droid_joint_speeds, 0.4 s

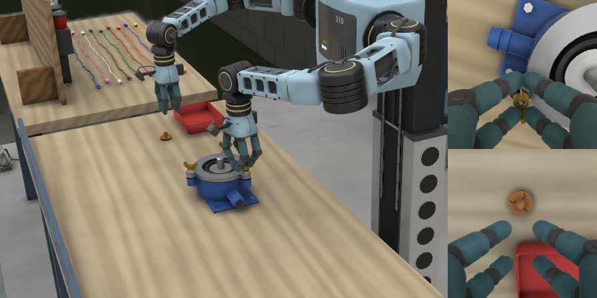R joints 90 67 -100 97 -91 80 -58, 478 -354 100, 0 0 -100, -3 -100 0, 17, tips 19 -17 131, 19 17 131, -19 17 131, -19 -17 131. L joints 88 37 -97 108 -94 82 -2, 431 102 104, 0 0 -100, 28 -96 0, 0, tips 19 7 131, 19 -6 131, -19 -8 131, -19 8 131. Torso joints 730. Base. Camera 1001 1623 907, -30 -86 -42, -93 35 -6

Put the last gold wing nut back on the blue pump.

[0.01, 0.00, 0.01, 0.00, 0.01, 0.02, 0.00, 0.84, 0.000, 0.000, 0.000, 0.000, 0.000, 0.000, 0.000, 0.000, 0.000, 0.000, 0.000, 0.000, 0.04, -0.04, -0.03, 0.00, 0.03, -0.02, -2.20, 1.00, 0.000, 0.000, 0.000, 0.000, 0.000, 0.000, 0.000, 0.000, 0.000, 0.000, 0.000, 0.000, -0.007, 0.000, 0.000, 0.000]
